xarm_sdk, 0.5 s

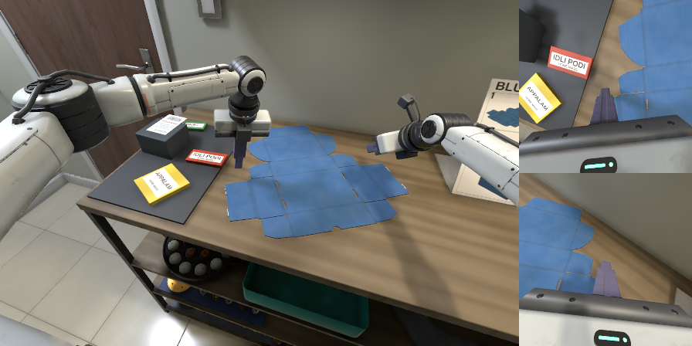R 805 -95 59, 65 30 -69, 51 -85 11, 0. L 605 260 56, 9 18 -98, 51 -85 -11, 0. Base. Head 20 42. Camera 148 29 473, 70 26 -67, 34 -94 0
right.set_servo_cartesian([805.4, -95.3, 58.6, 171.1, -45.6, 37.3])
right.set_gripper_position(0)
left.set_servo_cartesian([605.0, 259.8, 55.7, -173.8, -9.9, 29.9])
left.set_gripper_position(0)
base.move(0.0, 0.0, 0.0)
head.move(20.1, 41.9)

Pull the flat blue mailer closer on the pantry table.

right.set_servo_cartesian([805.8, -95.2, 45.9, 171.1, -45.6, 37.2])
right.set_gripper_position(1)
left.set_servo_cartesian([605.0, 259.0, 43.8, -173.9, -10.0, 29.9])
left.set_gripper_position(3)
base.move(0.1, 0.0, 0.0)
